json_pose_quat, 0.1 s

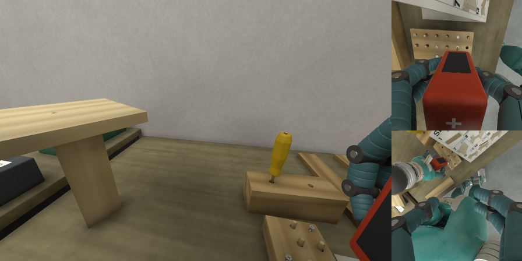R 265 -211 1238, 5 32 -95, -23 -92 -33, 49, tips 0 -34 146, 12 32 146, -12 33 147. L 324 -39 958, 2 -2 -100, -92 -40 -1, 35, tips 0 26 144, 12 -26 146, -12 -26 146. Base. Head 36 22. Camera 183 55 1069, 75 54 -37, 59 -81 0
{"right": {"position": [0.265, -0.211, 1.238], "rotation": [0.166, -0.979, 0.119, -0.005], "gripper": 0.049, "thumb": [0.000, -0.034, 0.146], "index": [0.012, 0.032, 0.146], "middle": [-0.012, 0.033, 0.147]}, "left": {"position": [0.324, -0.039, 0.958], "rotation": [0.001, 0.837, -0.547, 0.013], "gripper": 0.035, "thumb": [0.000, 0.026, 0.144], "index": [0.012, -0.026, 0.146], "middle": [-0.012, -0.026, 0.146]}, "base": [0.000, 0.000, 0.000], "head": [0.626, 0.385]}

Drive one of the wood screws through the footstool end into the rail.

{"right": {"position": [0.265, -0.211, 1.239], "rotation": [0.166, -0.979, 0.119, -0.006]}, "left": {"position": [0.324, -0.039, 0.954], "rotation": [0.000, 0.837, -0.547, 0.011], "gripper": 0.020, "thumb": [0.000, -0.019, 0.118], "index": [0.012, 0.013, 0.127], "middle": [-0.012, 0.013, 0.127]}}
